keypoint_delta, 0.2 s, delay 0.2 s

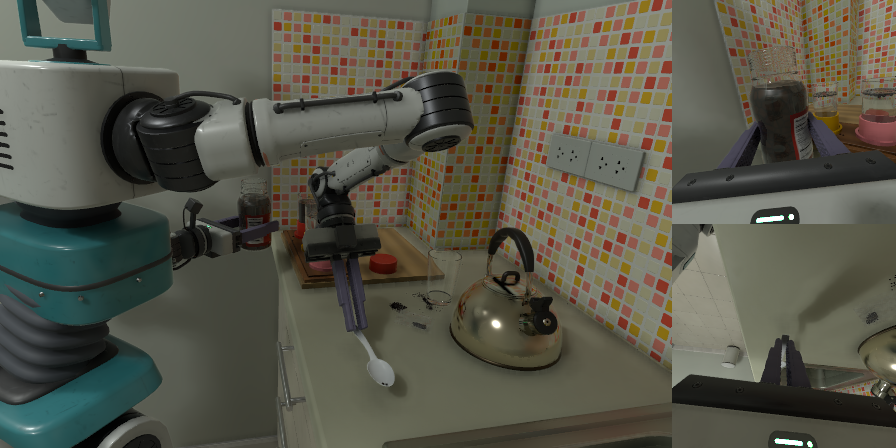R 52 385 645, 21 76 -62, 96 -5 27, 9. L -165 344 1022, 62 0 78, 78 0 -62, 76. Base. Camera 437, 2 32 95, 100 -5 0

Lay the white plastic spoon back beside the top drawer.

R504532494504496496488499493 L500499500492500506508501494 B500500500
